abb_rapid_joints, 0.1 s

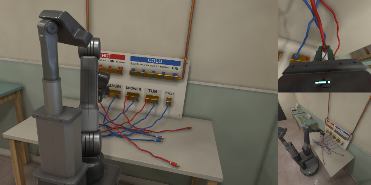R joints -21 28 89 16 35 -29, 586 176 961, 39 32 -86, -63 77 0, 16. Torso joints 397. Base. Camera -701 -380 1531, 92 19 -34, 23 -97 6
MoveAbsJ [-21.3,28.1,89.2,16.1,34.9,-29.0], vmax, fine, tool0;
g_MoveTo 15.7;
Set_torso [396.7];
Set_base [0.0,0.0,0.0];

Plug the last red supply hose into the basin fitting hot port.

MoveAbsJ [-21.1,33.4,82.1,7.4,34.4,-13.3], vmax, fine, tool0;
g_MoveTo 0.0;
Set_base [0.1,0.0,0.0];
